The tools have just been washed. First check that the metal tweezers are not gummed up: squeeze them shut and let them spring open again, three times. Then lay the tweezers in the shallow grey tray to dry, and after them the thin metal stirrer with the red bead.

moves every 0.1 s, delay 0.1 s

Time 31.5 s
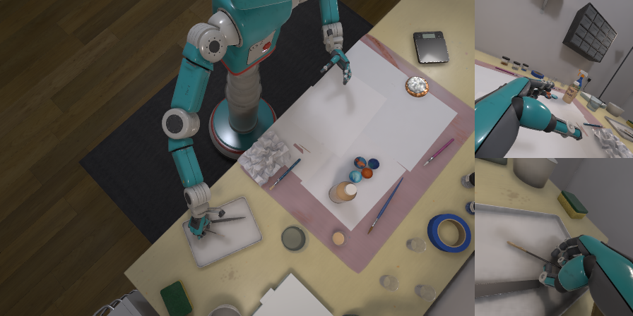C576 R470734252531593482451500413005t511520572i512542573m504528549r493526543l486526539e455687324 L570707369447506415417518553064t510508581i514431582m503430583r492430580l481431568e561690454

R500469507495500490500t500494500i499506500
R501467510493500487500t499491500i498508500
R501469512491500485500
R501472513490500484500i499504500
R502476513491500484500
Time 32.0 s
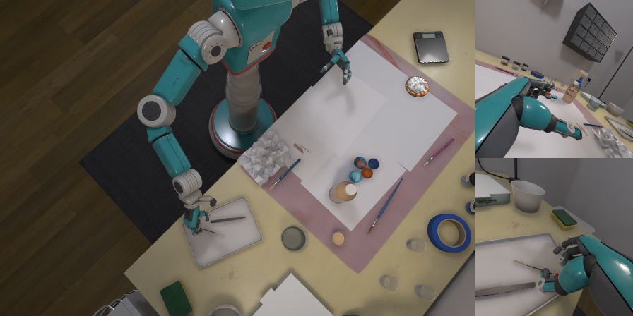C576 R470717256552580470451499413018t510512572i510550573m504528549r493526543l486526539e439676330 L570707369447506415417518553064t510508581i514431582m503430583r492430580l481431568e561690454

R503482512492500485500
R503486511492500486500
R502491509495500489500
R502497505499499494500e500486499 Le500499501
hold
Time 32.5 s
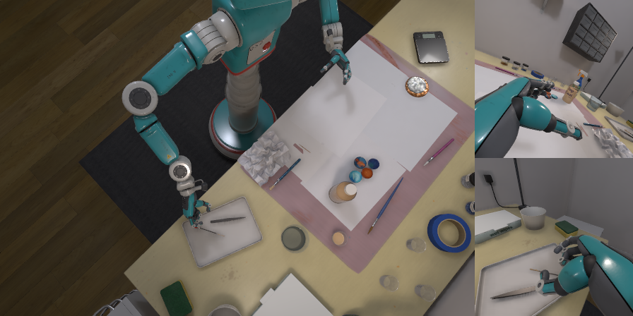C576 R472709261567565463452500412019t510511572i510551573m504528549r493526543l486526539e436664331 L570707369447506415417518553064t510508581i514431582m503430583r492430580l481431568e561690454

hold
hold
hold
hold
hold
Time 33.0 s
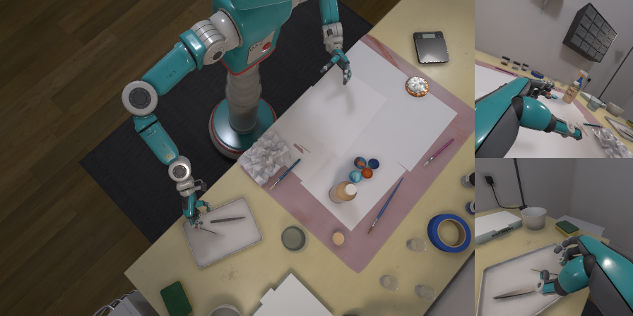C576 R472709261567564463452500413019t510511572i510551573m504528549r493526543l486526539e436665331 L570707369447506415417518553064t510508581i514431582m503430583r492430580l481431568e561690454

hold
hold
hold
hold
hold
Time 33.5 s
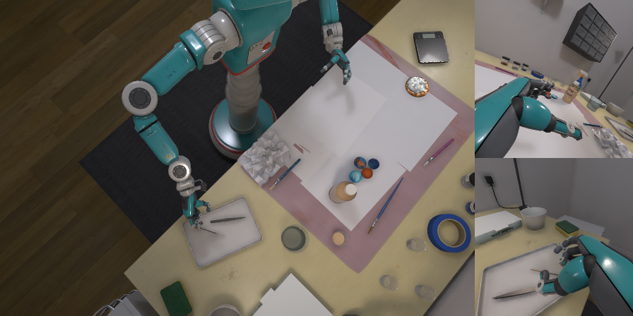C576 R472709261567564463451500413019t510511572i510551573m504528549r493526543l486526539e436665331 L570707369447506415417518553064t510508581i514431582m503430583r492430580l481431568e561690454

done
